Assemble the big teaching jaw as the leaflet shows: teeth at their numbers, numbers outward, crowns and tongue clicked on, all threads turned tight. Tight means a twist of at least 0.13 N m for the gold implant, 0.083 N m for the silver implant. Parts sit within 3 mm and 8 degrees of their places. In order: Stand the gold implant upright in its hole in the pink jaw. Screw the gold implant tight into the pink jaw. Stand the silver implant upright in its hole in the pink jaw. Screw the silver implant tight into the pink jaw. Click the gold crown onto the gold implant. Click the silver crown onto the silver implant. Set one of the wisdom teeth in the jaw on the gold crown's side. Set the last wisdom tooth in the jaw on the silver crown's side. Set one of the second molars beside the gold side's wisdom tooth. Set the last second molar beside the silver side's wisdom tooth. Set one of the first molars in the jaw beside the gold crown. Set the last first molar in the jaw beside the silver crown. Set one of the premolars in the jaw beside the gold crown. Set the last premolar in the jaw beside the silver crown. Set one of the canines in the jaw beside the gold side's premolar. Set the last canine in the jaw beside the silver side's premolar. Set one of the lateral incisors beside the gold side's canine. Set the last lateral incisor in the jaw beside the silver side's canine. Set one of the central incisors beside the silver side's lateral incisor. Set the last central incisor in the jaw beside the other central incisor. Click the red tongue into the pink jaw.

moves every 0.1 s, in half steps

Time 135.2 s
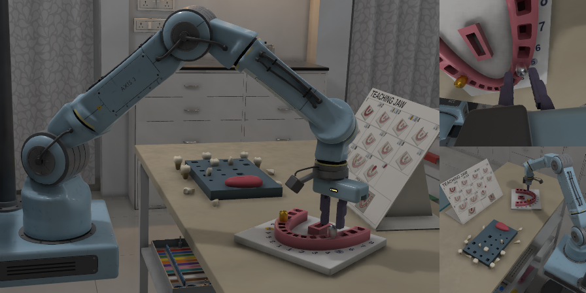C512 R558603554500600500573500432025e488512562

R492474549500506500500
R489478567500510500500
R486486588500512500500
R483494601500512500500
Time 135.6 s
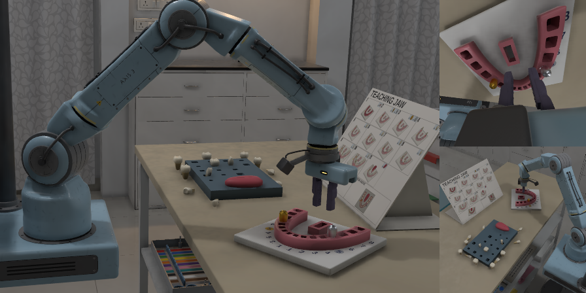C512 R555599570501600500568500426025e485507571

R483496606500512500500
R481496608500514500500
R481498608501514502500
R481498608501514502503
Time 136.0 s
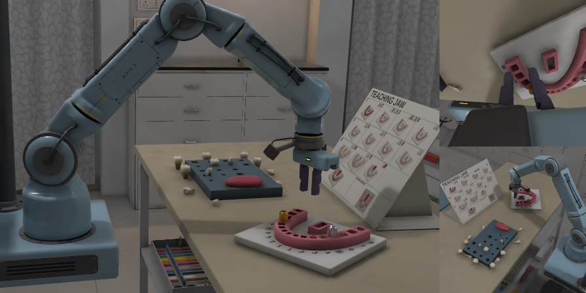C512 R551599593500600500560500420025e482504583

R483496606500514500500
R481496608500514500500
R481498608500514500500
R483498606500514500500
